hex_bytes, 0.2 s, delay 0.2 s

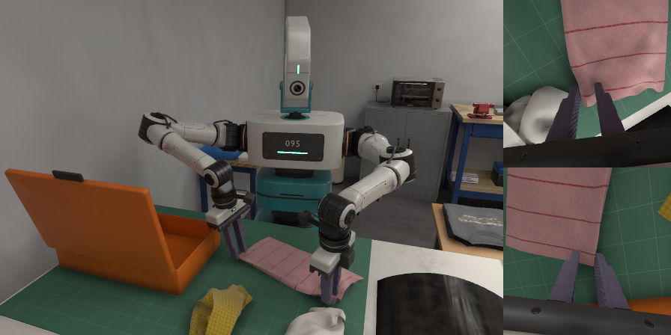R -46 602 928, 18 98 8, -63 18 -76, 24. L 184 603 737, 4 98 19, 63 -17 76, 24. Base. Camera 629, 0 34 94, 100 1 0

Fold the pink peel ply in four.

8047F07B47ED8057FDCFB8058077AC8157FC80DD03800800800
